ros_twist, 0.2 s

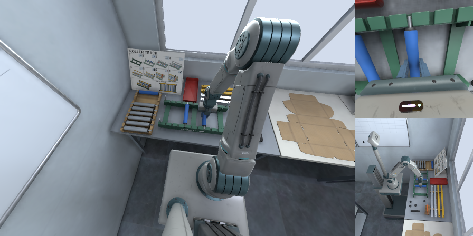R 449 37 48, 0 0 -100, 1 -100 0, 27. Base. Camera -9 160 731, 52 7 -85, 14 -99 0

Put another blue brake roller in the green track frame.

twist: {linear: {x: 0.000, y: 0.000, z: -0.002}, angular: {x: 0.00, y: 0.02, z: 0.00}}
gripper: {position: 0.042}
cmd_vel: {linear: {x: 0.000, y: 0.000}, angular: {z: 0.00}}
